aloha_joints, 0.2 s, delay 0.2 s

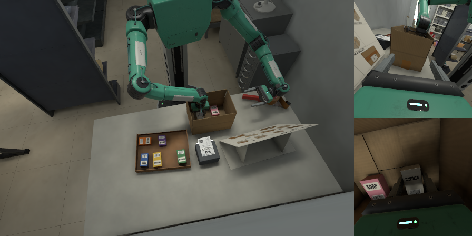R joints 76 18 -118 97 -112 61 98, 485 -36 31, 3 -1 -100, -16 -99 0, 55. L joints 24 41 -30 68 -47 89 -98, 552 272 148, -12 -99 -8, -99 11 6, 100. Torso joints 730. Base. Camera 1055 -326 1066, -50 11 -86, 33 94 -7
[0.426, 0.712, -0.532, 1.190, -0.816, 1.555, -1.717, 0.91, 1.325, 0.309, -2.058, 1.692, -1.957, 1.067, 1.718, 0.50, 0.730, 0.000, 0.000, 0.000]

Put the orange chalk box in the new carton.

[0.427, 0.711, -0.532, 1.186, -0.817, 1.556, -1.719, 0.91, 1.455, 0.327, -1.987, 1.798, -1.837, 1.166, 1.724, 0.50, 0.731, 0.000, 0.000, 0.000]
